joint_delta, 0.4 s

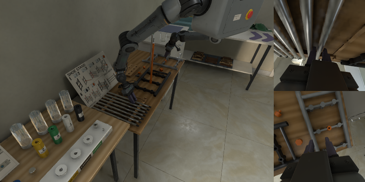R joints 23 14 -25 64 -21 -59 18, 596 -217 138, 36 -5 -93, 38 -90 19, 40. L joints 46 35 -108 46 -56 22 133, 287 360 28, -44 -25 -86, 50 -86 0, 24. Torso joints 624. Base. Camera -514 846 862, 66 -42 -62, -54 -84 0

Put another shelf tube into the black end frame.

L492494502488506503501476 B500500500
